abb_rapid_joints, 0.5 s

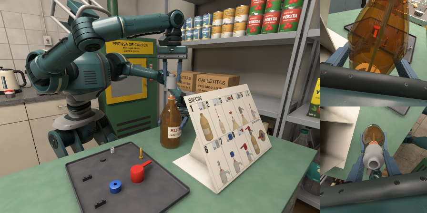R joints 115 2 -97 53 -66 101 -51, 532 -7 302, 0 0 -100, -98 -21 0, 43. L joints 77 33 -101 76 -6 40 -104, 533 -12 98, 4 -97 -25, -100 -4 -1, 92. Torso joints 393. Base. Camera 783 -618 382, -43 86 -29, 89 45 1
T_ROB_R: MoveAbsJ [115.1,2.4,-97.1,52.6,-66.4,100.7,-51.1], vmax, fine, tool0;
T_ROB_R: g_MoveTo 42.6;
T_ROB_L: MoveAbsJ [76.9,32.5,-100.6,76.4,-6.3,39.8,-104.1], vmax, fine, tool0;
T_ROB_L: g_MoveTo 92.3;
Set_torso [392.6];
Set_base [0.0,0.0,0.0];

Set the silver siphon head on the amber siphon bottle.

T_ROB_R: MoveAbsJ [111.7,5.2,-98.4,59.5,-68.5,95.5,-48.0], vmax, fine, tool0;
T_ROB_R: g_MoveTo 32.7;
T_ROB_L: g_MoveTo 82.3;
Set_base [-0.3,-0.1,0.0];
